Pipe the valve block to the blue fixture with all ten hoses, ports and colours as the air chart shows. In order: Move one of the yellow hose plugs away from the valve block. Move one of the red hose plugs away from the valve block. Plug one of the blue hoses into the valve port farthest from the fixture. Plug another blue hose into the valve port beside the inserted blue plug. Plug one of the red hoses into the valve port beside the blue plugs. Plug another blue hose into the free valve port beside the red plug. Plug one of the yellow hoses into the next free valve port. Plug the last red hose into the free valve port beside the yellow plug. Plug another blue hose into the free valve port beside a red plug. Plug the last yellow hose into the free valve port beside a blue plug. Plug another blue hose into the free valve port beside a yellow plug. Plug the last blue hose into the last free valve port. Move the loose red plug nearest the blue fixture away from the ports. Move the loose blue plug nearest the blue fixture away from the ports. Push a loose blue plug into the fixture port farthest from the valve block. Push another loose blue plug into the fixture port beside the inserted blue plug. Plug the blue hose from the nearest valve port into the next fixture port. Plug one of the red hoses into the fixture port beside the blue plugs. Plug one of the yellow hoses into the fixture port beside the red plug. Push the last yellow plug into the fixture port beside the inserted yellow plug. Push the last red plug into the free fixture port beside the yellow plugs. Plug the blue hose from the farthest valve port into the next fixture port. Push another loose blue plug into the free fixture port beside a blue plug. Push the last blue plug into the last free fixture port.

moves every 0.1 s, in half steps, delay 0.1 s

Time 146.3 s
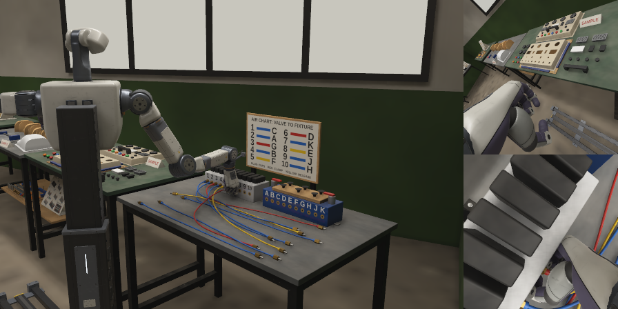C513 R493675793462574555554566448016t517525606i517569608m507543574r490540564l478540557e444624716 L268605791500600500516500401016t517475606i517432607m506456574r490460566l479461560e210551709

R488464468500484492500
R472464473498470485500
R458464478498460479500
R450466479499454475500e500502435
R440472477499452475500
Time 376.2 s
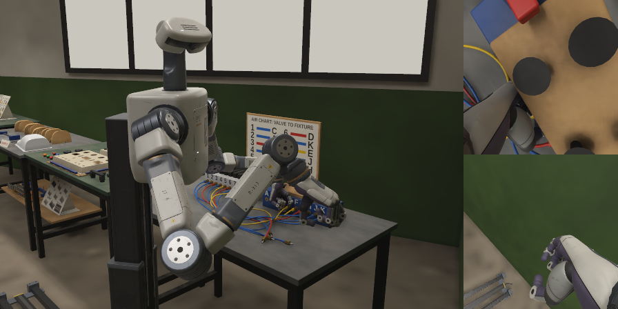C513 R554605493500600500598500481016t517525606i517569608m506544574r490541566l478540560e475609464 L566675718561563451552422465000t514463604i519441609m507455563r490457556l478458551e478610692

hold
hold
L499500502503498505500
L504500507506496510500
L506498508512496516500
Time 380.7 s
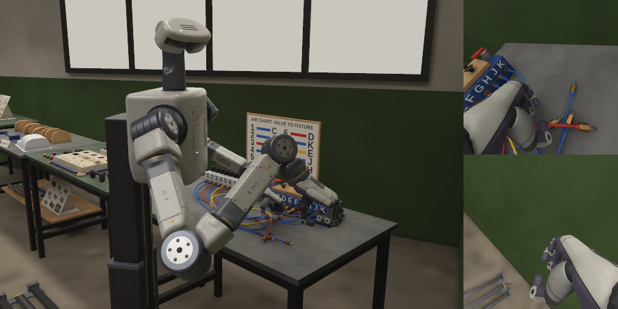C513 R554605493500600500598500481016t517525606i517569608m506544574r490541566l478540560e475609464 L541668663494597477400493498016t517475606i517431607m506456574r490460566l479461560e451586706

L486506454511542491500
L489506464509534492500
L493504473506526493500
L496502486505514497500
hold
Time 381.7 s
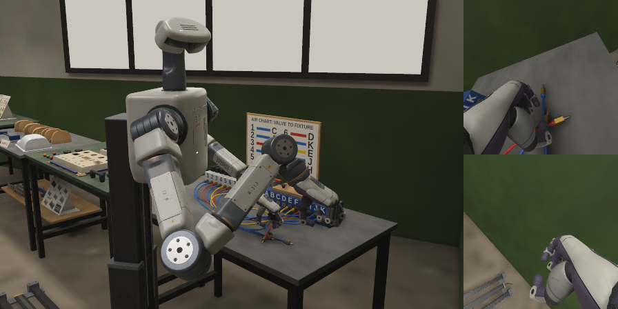C513 R554605493500600500598500481016t517525606i517569608m506544574r490541566l478540560e475609464 L536674651496599490407500537016t517475606i517431607m506456574r490460566l479461560e458584708

L479546488
L491540495
L497532497t500495500i500504500
L500518500
Li500504500
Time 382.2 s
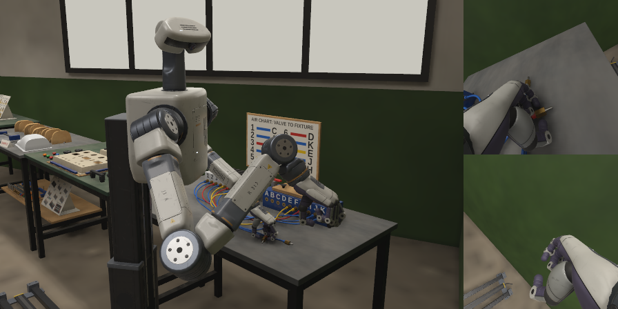C513 R554605493500600500598500481016t517525606i517569608m506544574r490541566l478540560e475609464 L532684649496599490408500539013t517473606i517433607m506456574r490460566l479461560e455592704

L500500500i500504500
Li500504500
Lt500499500i500505500
Lt501498500i501505500
Lt501497500i501505500
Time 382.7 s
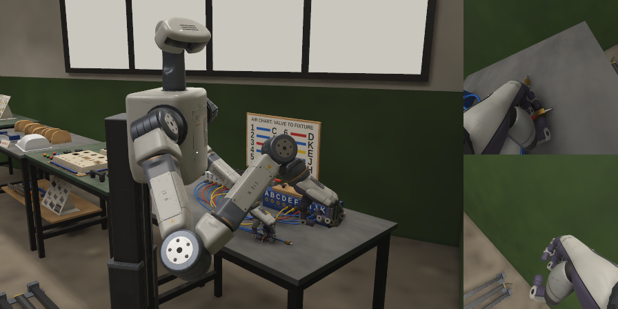C513 R554605493500600500598500481016t517525606i517569608m506544574r490541566l478540560e475609464 L532684649496599490408500539007t517469606i518439608m506456574r490460566l479461560e455592704

Lt500499500i500501500
Lt501491495i502509495m500500499r500500499l500500499
Lt502481489i503518488m500500497r500500497l500500497
Lt503474483i505523482
Li504522484m500500497r500500497
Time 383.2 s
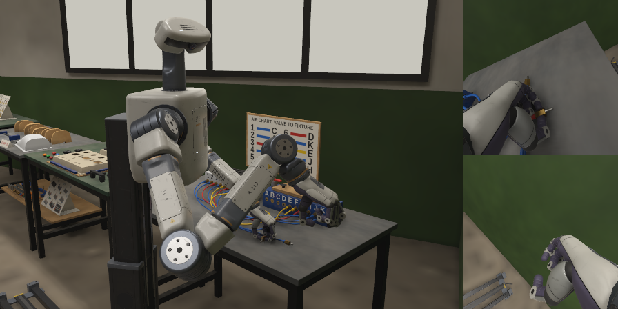C513 R554605493500600500598500481016t517525606i517569608m506544574r490541566l478540560e475609464 L532684649496599490408500539002t518466605i520442607m506456572r490460564l479461558e455592704

Lt504474483i504524483m500500497r500500497l501499498
Li505524483m500500497l501499498
Lm500500497r500500497l501499498
Li505525481m500500497r500500497l500500498
hold
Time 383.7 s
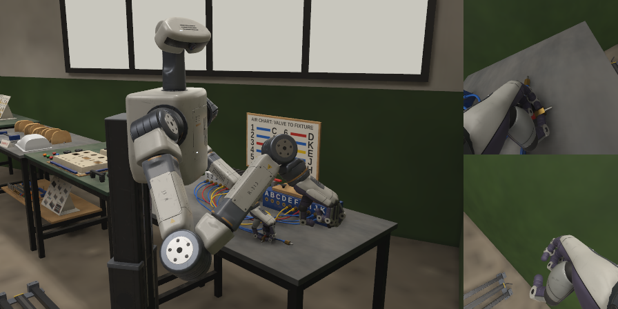C513 R554605493500600500598500481016t517525606i517569608m506544574r490541566l478540560e475609464 L532684649496599490408500539001t518465605i518441607m506456568r490460560l479460555e455592704

Lm500500497r500499497l500500498
hold
L500494500
L500482500m500499498r500499499l500499498
L500470500498494501500
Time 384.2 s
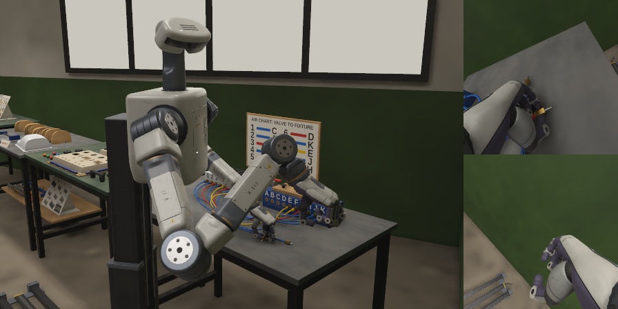C513 R554605493500600500598500481016t517525606i517569608m506544574r490541566l478540560e475609464 L532684649496599490408500539001t518464605i519441607m506456564r490459557l479460552e455592704

L500466500497482503500
L500464500495472505500r499499499
L499462502492460506500
L500462506490452507500
L502470515489448509500
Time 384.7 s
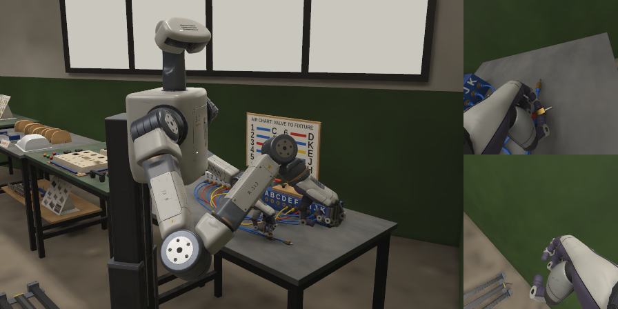C513 R554605493500600500598500481016t517525606i517569608m506544574r490541566l478540560e475609464 L532674649495599484401498515001t518464605i519441607m506455563r490457556l478459551e446593701

L504478528487448509500
L509490542488446507500
L511498551489446509500
L511502555489446509500e484532460
L512502553489448509500e491530464
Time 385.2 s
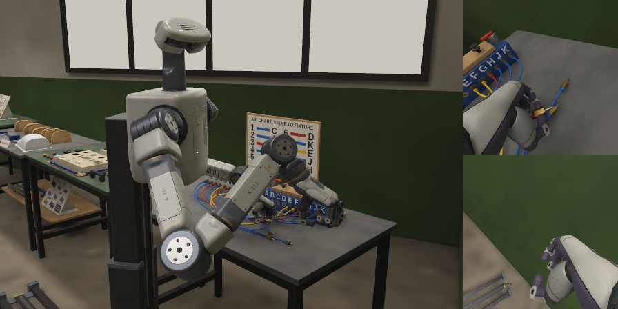C513 R554605493500600500598500481016t517525606i517569608m506544574r490541566l478540560e475609464 L534670658498596471406489467001t518464605i519441607m506455563r490457556l478459551e434602688

L511504555489446509500e498534462
L512502553489446509500e504536464
L512502553490446507500e510536465
L512502553490448507500
L511502555489446509500
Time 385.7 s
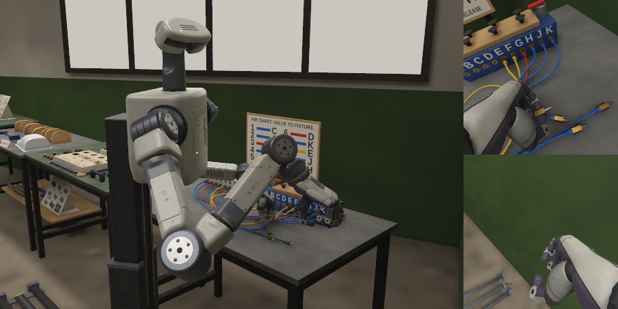C513 R554605493500600500598500481016t517525606i517569608m506544574r490541566l478540560e475609464 L537670672508592462434476428001t518464605i519441607m506455563r490457556l478459551e433610678

L512502553489446509500
L512502553489446509500
L512502553489446509500
L511502555489446509500
L510502553489448509500
